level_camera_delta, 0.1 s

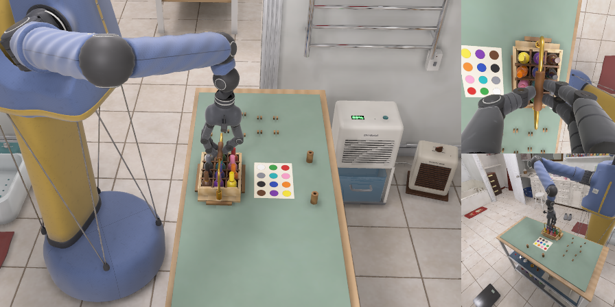R -32 1166 1365, -7 100 -1, -100 -7 4, 10, tips 0 -15 174, 15 17 177, -15 17 177. Base. Camera 1309, 0 66 75, 100 0 0

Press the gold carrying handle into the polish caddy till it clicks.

R499499501500500500490t500504498i500496499m500496499 B500500500
